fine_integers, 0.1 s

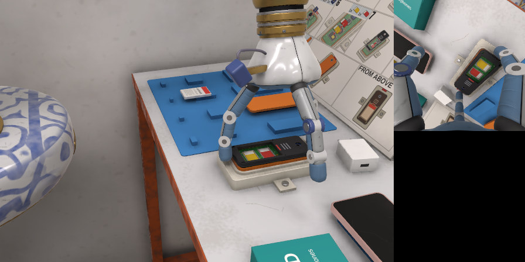R 484 -183 46, -4 -29 -95, 6 95 -30, 138, tips 0 -77 146, 67 38 146, -67 38 147. Camera 228 -538 337, 30 80 -52, 93 -36 -1
48386,-18315,4639,-982,-30757,4646,13810,0,-7718,14647,6687,3847,14648,-6660,3829,14655

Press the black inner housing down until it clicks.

48391,-18312,4643,-979,-30757,4649,14069,0,-7869,14612,6771,3911,14614,-6746,3881,14624
